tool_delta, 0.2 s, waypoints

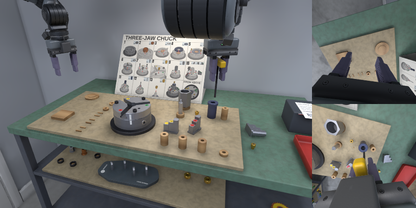R 198 210 643, 1 100 0, 100 -1 9, 22. L -368 223 802, 0 100 0, 69 0 73, 62. Base. Camera 382, -1 43 90, 100 2 0

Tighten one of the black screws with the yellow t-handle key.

R509460492500500446478 L500500500
